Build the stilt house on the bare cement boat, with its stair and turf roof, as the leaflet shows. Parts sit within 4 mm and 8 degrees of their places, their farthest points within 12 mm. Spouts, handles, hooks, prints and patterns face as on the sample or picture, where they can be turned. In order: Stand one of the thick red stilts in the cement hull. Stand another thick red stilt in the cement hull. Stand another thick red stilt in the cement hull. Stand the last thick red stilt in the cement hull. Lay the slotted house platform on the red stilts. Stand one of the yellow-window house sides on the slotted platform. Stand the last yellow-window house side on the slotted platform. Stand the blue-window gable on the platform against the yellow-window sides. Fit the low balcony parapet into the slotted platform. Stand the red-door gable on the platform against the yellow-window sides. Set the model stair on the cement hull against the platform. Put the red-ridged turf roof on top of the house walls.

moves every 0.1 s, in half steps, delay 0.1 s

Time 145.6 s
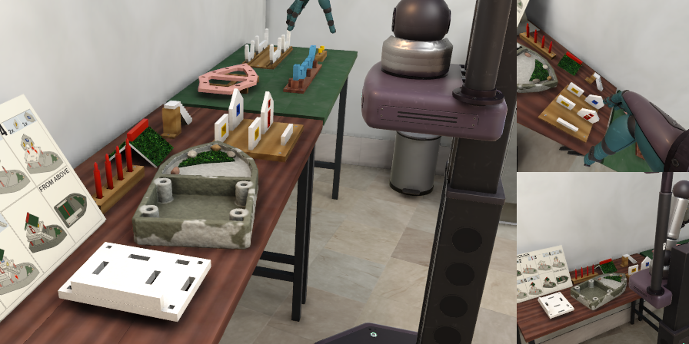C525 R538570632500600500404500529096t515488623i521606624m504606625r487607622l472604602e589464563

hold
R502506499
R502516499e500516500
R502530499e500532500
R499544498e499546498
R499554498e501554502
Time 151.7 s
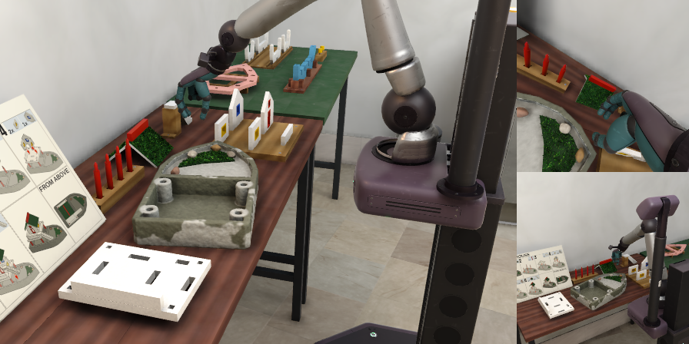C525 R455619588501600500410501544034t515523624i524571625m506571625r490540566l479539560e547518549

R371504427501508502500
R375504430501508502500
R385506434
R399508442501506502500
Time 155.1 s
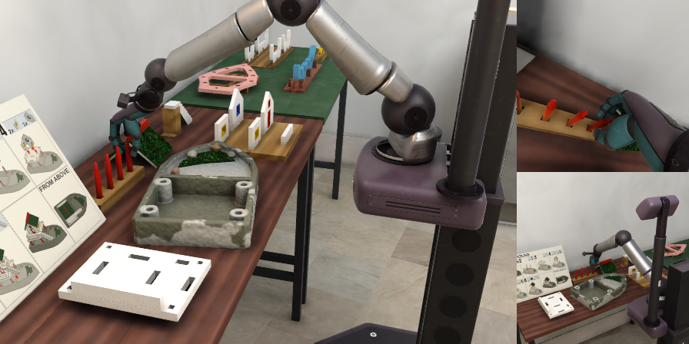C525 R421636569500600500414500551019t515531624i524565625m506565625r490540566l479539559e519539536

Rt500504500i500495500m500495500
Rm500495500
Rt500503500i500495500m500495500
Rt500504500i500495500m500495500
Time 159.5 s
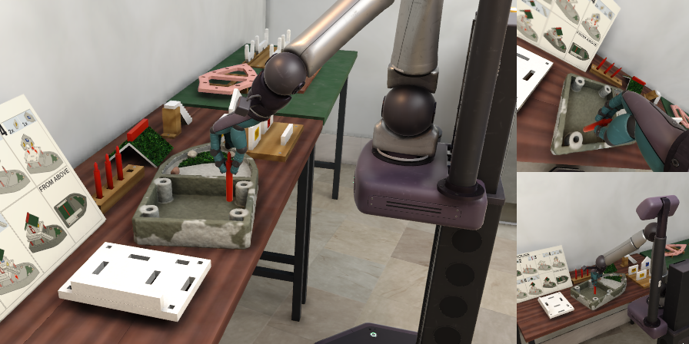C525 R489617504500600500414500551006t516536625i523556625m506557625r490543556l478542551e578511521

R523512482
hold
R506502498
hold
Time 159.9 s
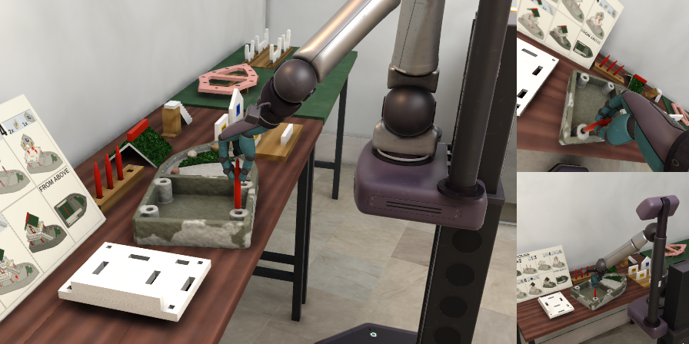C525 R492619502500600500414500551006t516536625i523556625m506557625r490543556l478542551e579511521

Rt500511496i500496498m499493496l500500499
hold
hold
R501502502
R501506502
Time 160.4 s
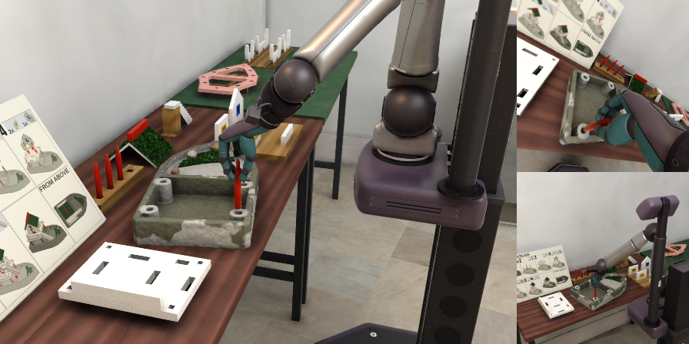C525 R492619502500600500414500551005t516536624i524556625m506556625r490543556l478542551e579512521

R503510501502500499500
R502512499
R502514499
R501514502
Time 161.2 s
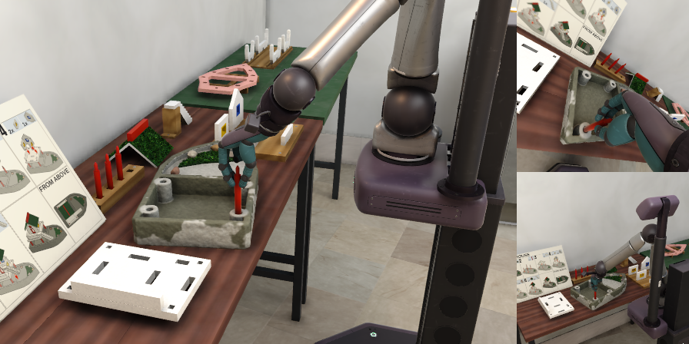C525 R492623502501600501414500551005t516536624i524556625m506556624r490543556l478542551e577513517

R503516503
R503516503
R503516503
R503516501t499510497i499497500m500493497
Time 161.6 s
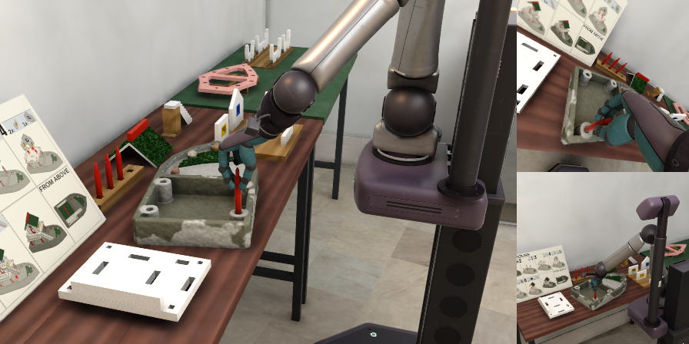C525 R492624502501600501414500551005t516536624i524556625m505556624r490543556l478542551e577513515

R503514501
hold
hold
hold
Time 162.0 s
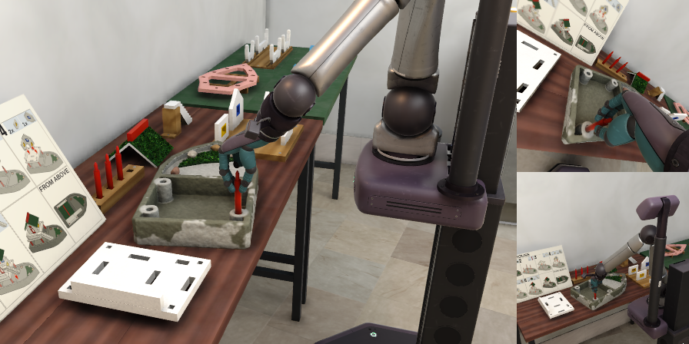C525 R492626501501600501414500551005t516536624i524556625m506556624r490543556l478542551e576513514

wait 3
R503508503
R503512503
R503516503
R503518503
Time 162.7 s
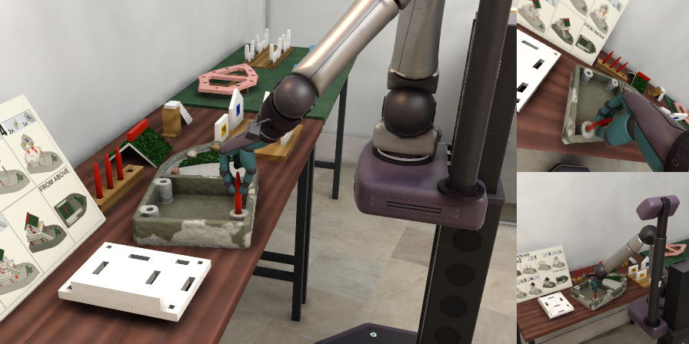C525 R492627502501600501414500551005t516536624i524556625m506556624r490543556l478542551e576514514

R503520501
R503520501
R503520501
R503520503
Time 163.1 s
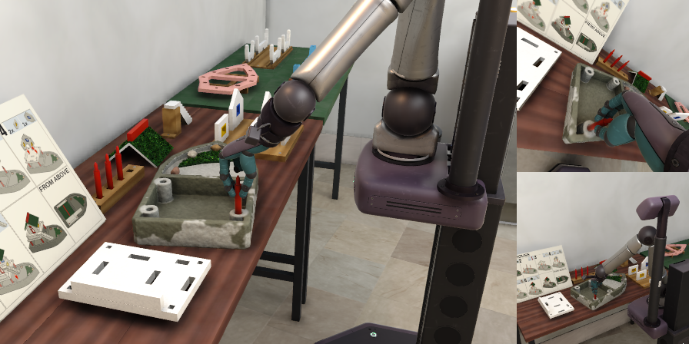C525 R492629501501600501414500551005t516536624i524556625m506556624r490543556l478542551e575514512

R503520503
R503520501
R503518501
hold
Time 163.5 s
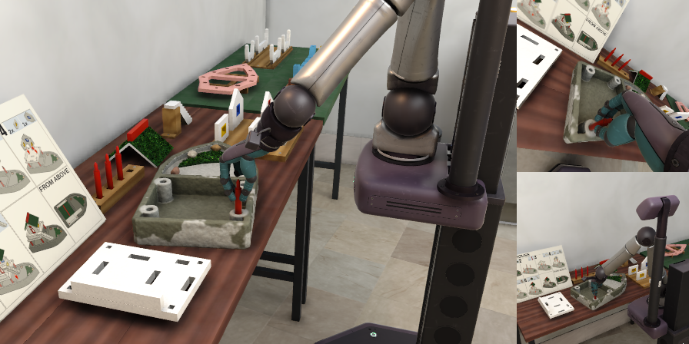C525 R492631502500600501414500551005t516536624i524556625m506556624r490543556l478542551e575515510

R503514501500500500500
hold
Rt498510497i499496498
hold
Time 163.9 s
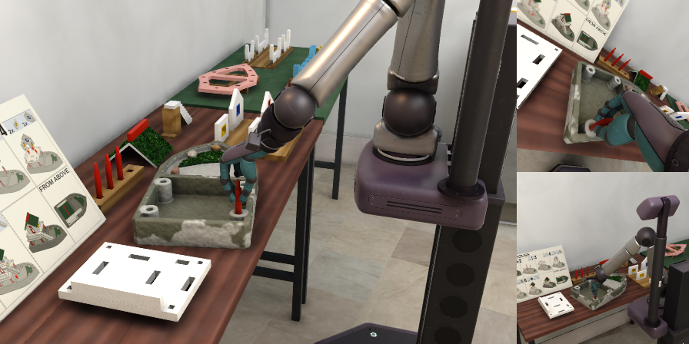C525 R492631502500600501414500551005t515536624i524555625m505556624r490543556l478542551e575515509

hold
R501502502
R501496504
hold
Rt499508498i499497499m500495498
Rt500503499i500499499m500498499
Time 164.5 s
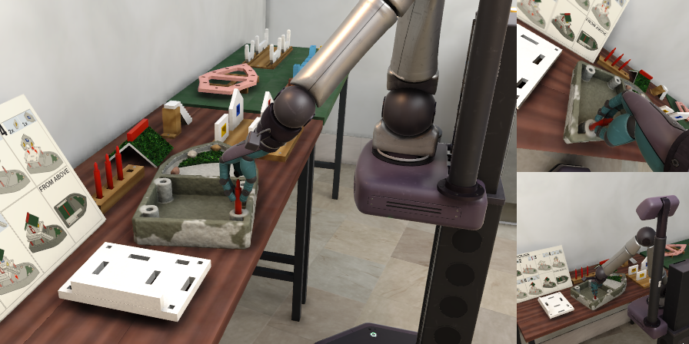C525 R492631502500600501414500551005t515536624i524556625m506556624r490543556l478542551e575515510

R501498502t500499500i500501500m500501500
Rt500497500i500503500m500503500
Rt500495500i500505500m500505500
Rt500491499i500512500m500511500r500498503l500498504
Rt500493500i500509501m500509501r500499503l500499503
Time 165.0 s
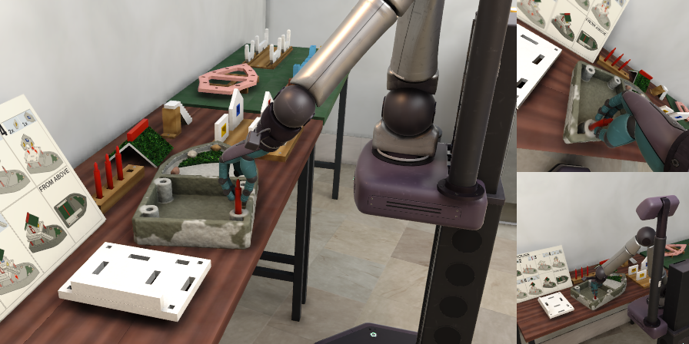C525 R492631502501600501414500551014t515531624i524560625m506560624r490543556l478542551e575515510

Rm501505501r500498506l501498505
Rr500500504
Rr500500504l500500502
Rr500500502l500500502
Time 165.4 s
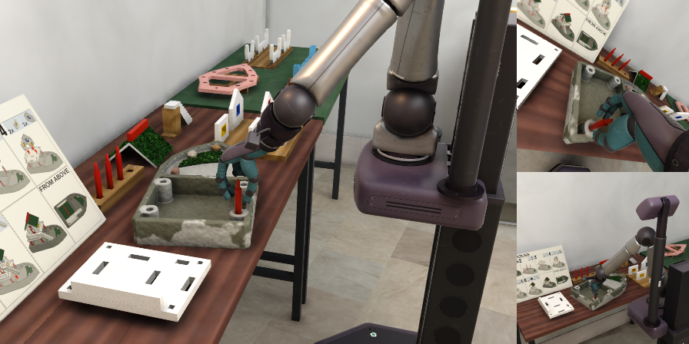C525 R492631502501600501414500551027t515525624i524568626m506567625r490541562l479539556e575515510

Rr500500502
Rr500500502l500500502
Ri499500500l500500502
Rr500499501
R503496501l501500501
R503482501r500499501
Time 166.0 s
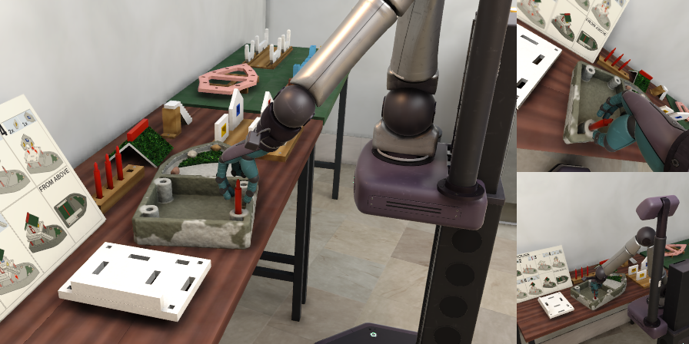C525 R492631502501600501414500551027t515525624i523568626m506567625r490541566l478539559e575515510

R503462501
R501438502
R501422502t500497500i500504500m500504500
R498422505
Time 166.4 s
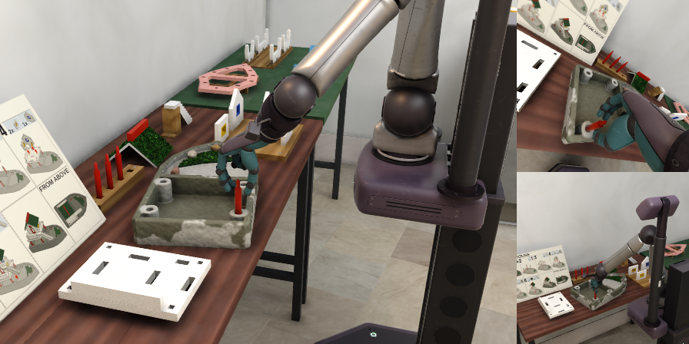C525 R492623502500600501414500551029t515525624i523569626m507568625r490540566l479539559e578512517

R491432510500502500500
R471448525500504500500
R447464541500506500500
R421476562500508500500
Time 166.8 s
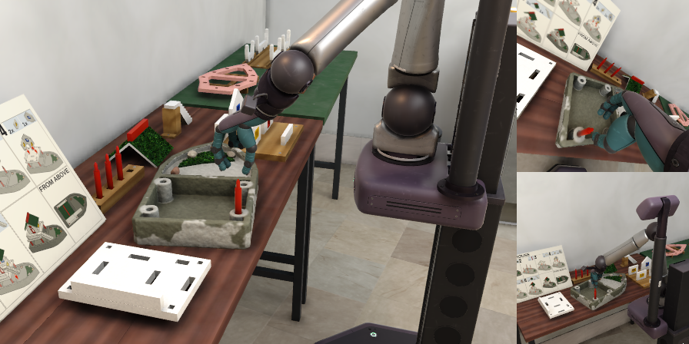C525 R488614504500600501415500552034t515522624i523572626m507571625r490540566l479539559e579511523

R401486576500510500500
R388494586500510500500
R381500591501512502500
R378506594499512503500
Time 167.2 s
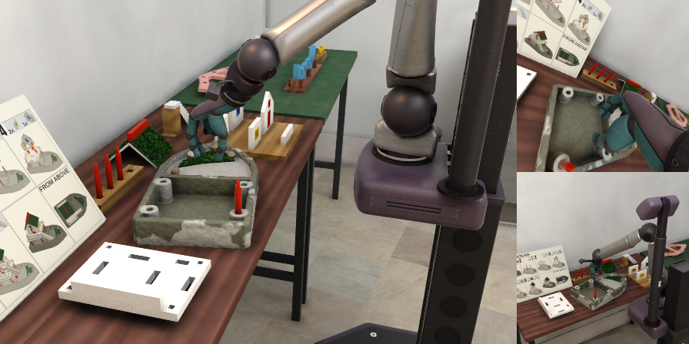C525 R472612516501600501418500557034t515522624i523572626m507571625r490540566l479539559e570514517

R378508594499512503500
R378510594499512503500
R378512594501512502500
R380514594501512502500
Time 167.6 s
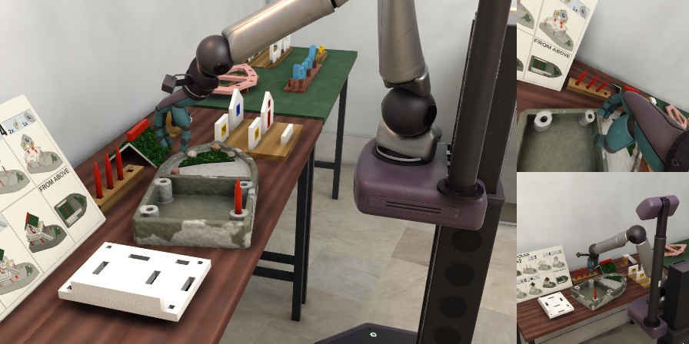C525 R452614531501600501422500562034t515522624i523572626m507571625r490540566l479539559e553519514

R380514594501512502500
R382516593499512503500
R385518589499512503500
R395520583498512501500
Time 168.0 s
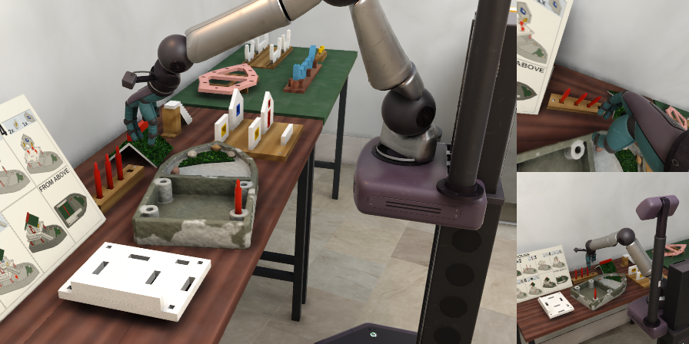C525 R433616545500600501426500567034t515522624i523572626m507571625r490540566l479539559e535528517

R409520573499510503500
R426520558499508503500
R444520544
R466516529
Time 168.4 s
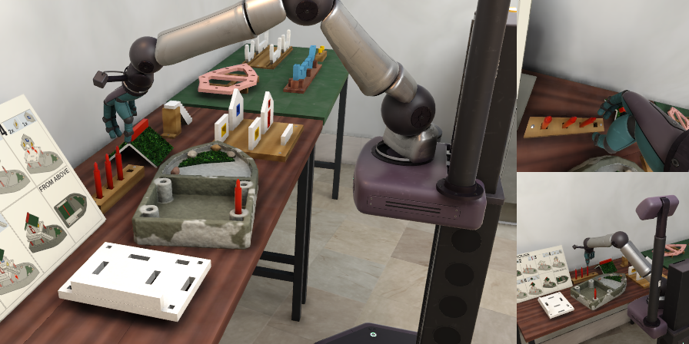C525 R419620555500600500429500571034t515522624i523572626m507571625r490540566l479539559e523537522

R484510515500502500500
hold
hold
hold
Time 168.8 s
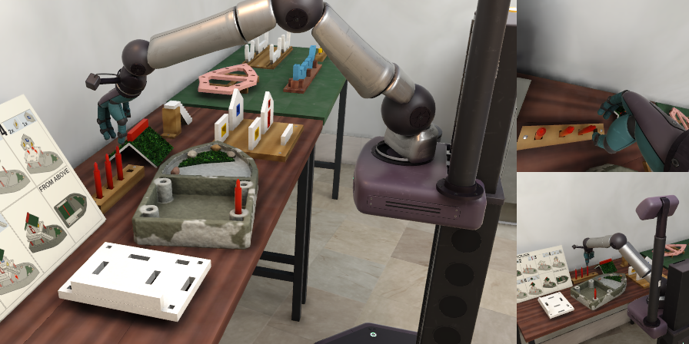C525 R417621557500600500430500571034t515522624i523572626m507571625r490540566l479539559e521540523

hold
R503514503t501504500i500497500m500499500r500500499
R503534503t501508499i500495499m500496499r500500498l500500498
R505556502t500505500i500495500m500495500r499500500l500499500
R504568500t500501500i500498500m500499500
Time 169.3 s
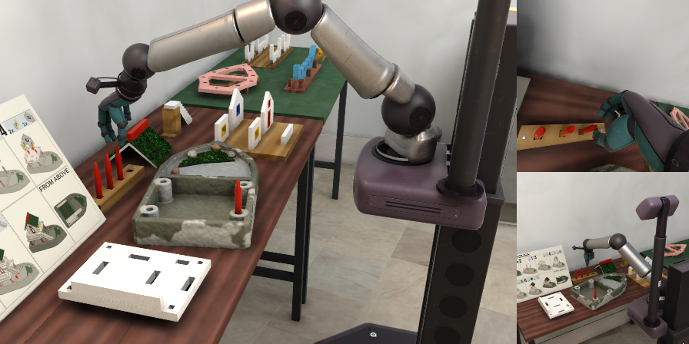C525 R417626557500600500430500571024t515528624i523567625m507568625r490540565l479539559e519541522

R504564500t500504499i500497499m500498499r500500499l500500499
R504554500t500501500i500498500m500499500r500501500l500501500
R503534501t500505499i500497499m500497499r500501499l500501499
Rt500507498i500496499m500496499r500500497l501500498
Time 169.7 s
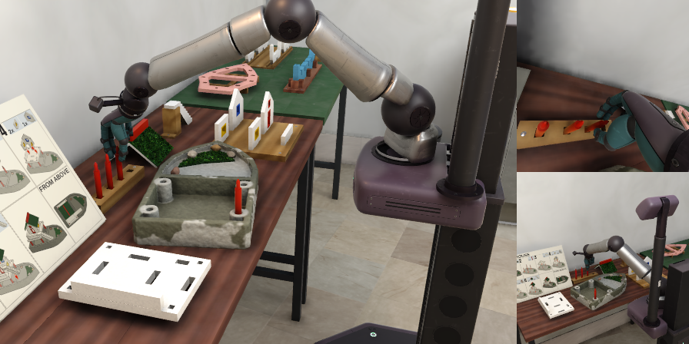C525 R417635557500600500430500571020t515530624i523565625m506566625r490540565l478539559e517545521

R503504501t500497501i500501501m500500501r500500501l500500501
Rt500500501i500498501m500498501
Ri500497501m500497501
Rt500503500i500494499m500495500
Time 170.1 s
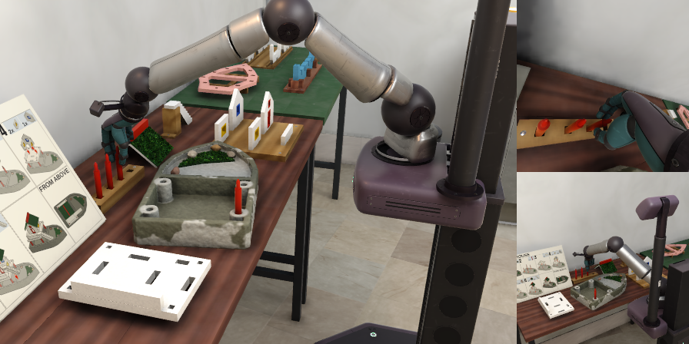C525 R417636557500600500430500571016t515532624i523562626m506563625r490540566l478539559e517545521

Rt500503500i500494500m500495500
Rt500503500i500495500m500495500
Rt500503500i500495500m500495500
Rt500498500i500500499m500495500
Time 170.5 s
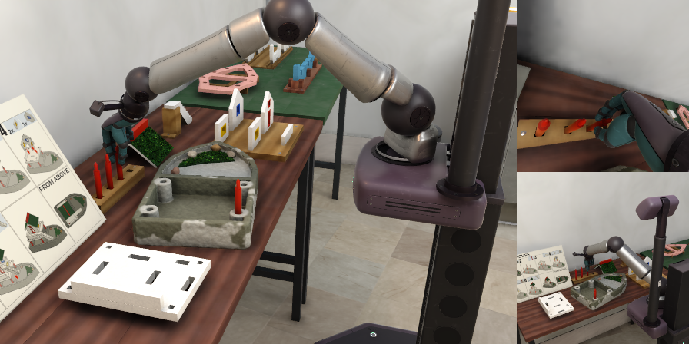C525 R417636557500600500430500571008t515534624i524557626m507557625r490540566l478539560e517545521

Rt500502499i500498499m500499499
Rt500507498i499497499m500499499r500500499l501500499
Rt500511497i499495499m500499498r500500497l501500497
Rt501509498m499497499
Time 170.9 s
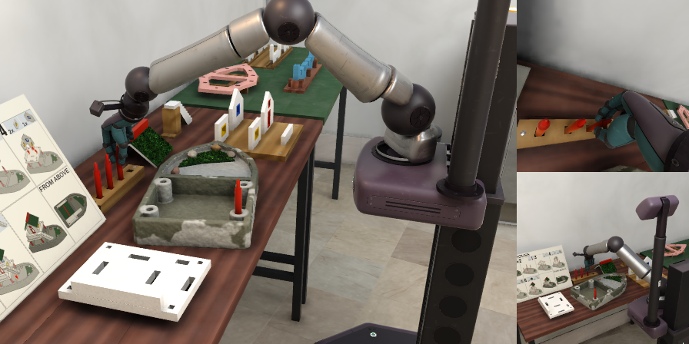C525 R417636557500600500430500571007t515534624i524556625m507557625r490540565l479539558e517545521

Rr500500497l501500497
Rt501507498r500500497l501500498
Ri499495498l500500498
Rt501508498m500497498r500500497l500500498
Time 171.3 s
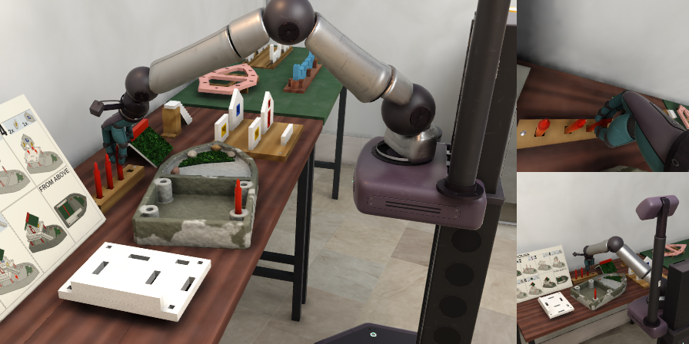C525 R417636557500600500430500571007t515535624i524556625m506557625r490540561l479540555e517545521

Rl500500498
Rr500501497l500501498
R503496501i499495498l500501498
R503486501t501509497r500501498l500501498
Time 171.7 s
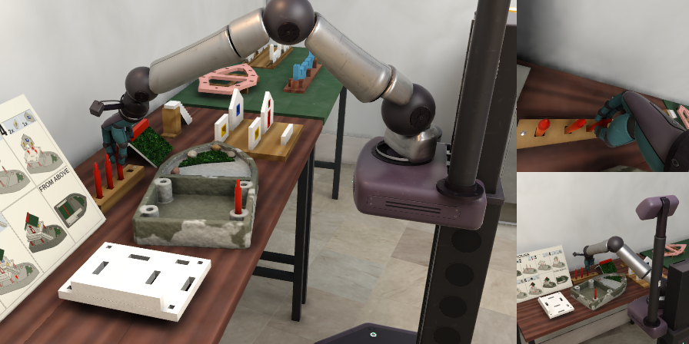C525 R417636557500600500430500571006t515535624i524555625m506557625r490541558l479540553e517545521

R503472501r500501498
R503456501l500501499
R504444500i499494498m500496498r499501499
R513438499
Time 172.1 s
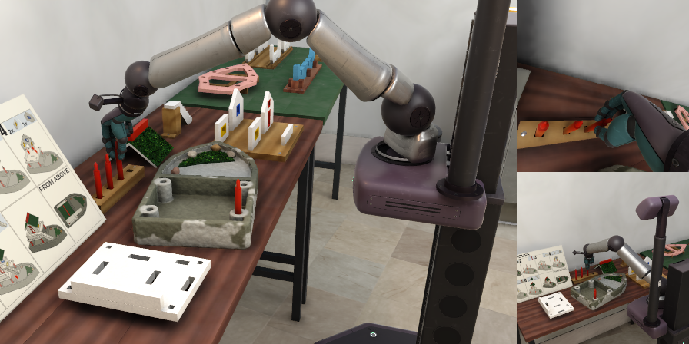C525 R417630557500600500430500571006t515535624i524555625m506557625r490542556l478542551e518543522

R527434493t501509497i498494498r500501499
R551436488t501510497i498494498
R575440478
R601450472
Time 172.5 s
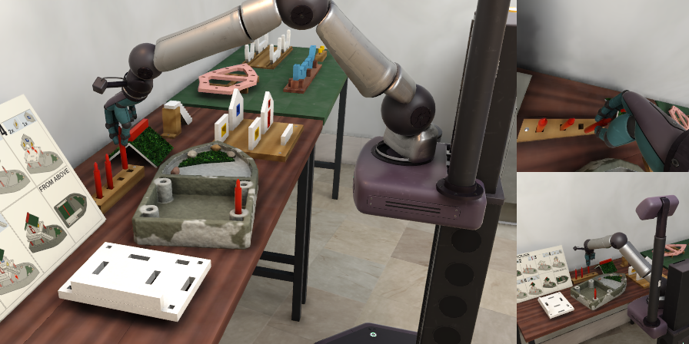C525 R423621555500600500430500571006t515535624i524555625m506557625r490543556l478542551e526535521

R620460467
R632470464
R636478463
R634486463
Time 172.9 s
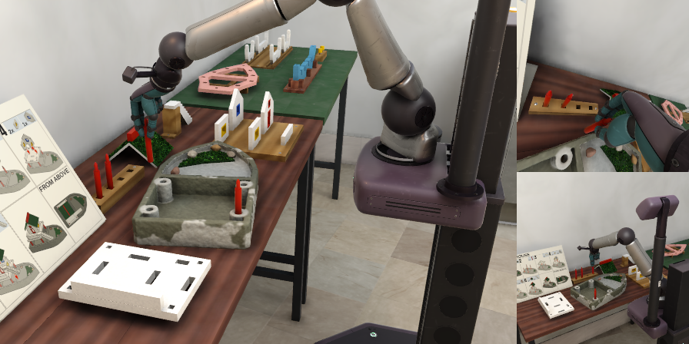C525 R443615550500600500430499571006t515535624i524555625m506557625r490543556l478542551e542524517

R630490465
R625494467
R620494467
R618498467
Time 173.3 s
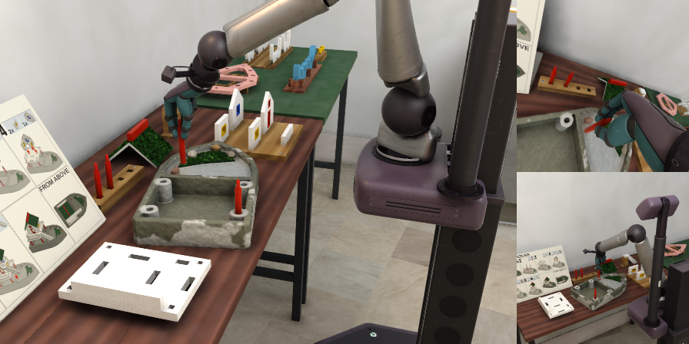C525 R462614544500600500430500571006t515535624i524555625m506557625r490543556l478542551e559516517

R618500467
R619504469
R615508469
R605514473
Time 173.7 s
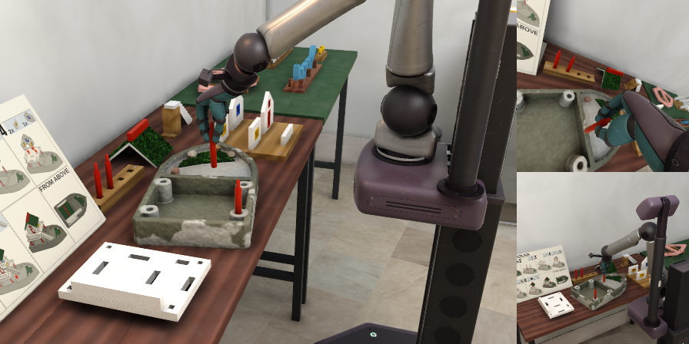C525 R481614538500600500430500571006t515535624i524555625m506557625r490543556l478542551e575511524

R592520476
R571524482
R549526489i498493497m500496499
R527520493
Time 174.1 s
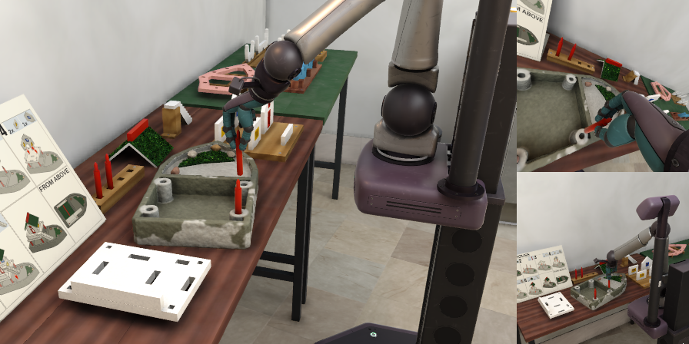C525 R493618535500600500430500571006t515535624i523555625m506557625r490543556l478542551e581510532

hold
hold
hold
R503500501
hold
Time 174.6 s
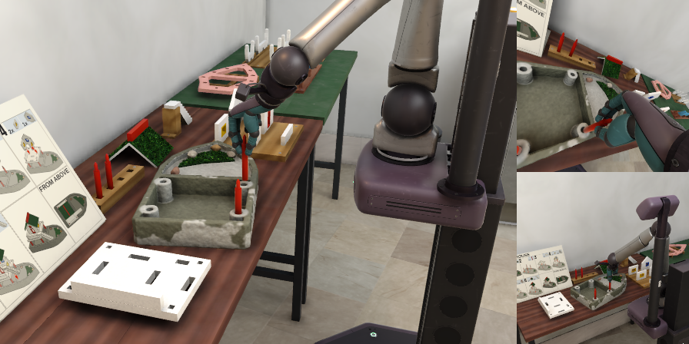C525 R495619535500600500430500571006t515535624i523555625m506557625r490543556l478542551e581510532

hold
R501502502
R501506502501500502500
R499508503
R499510503
R499510503501500502500
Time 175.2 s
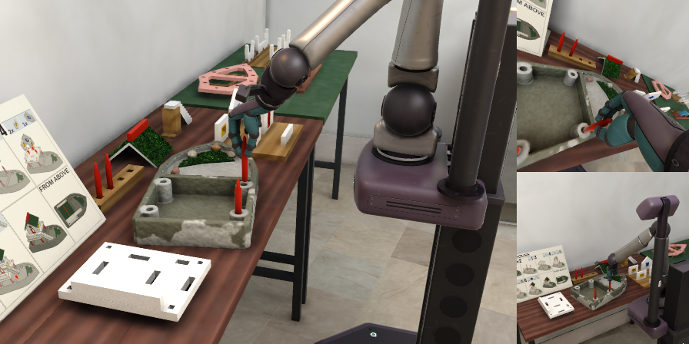C525 R494620534500600500430499571006t515535624i523555625m506557625r490543556l478542551e581510530

R499510503
R499512503501500502500
R501512502
R501514502
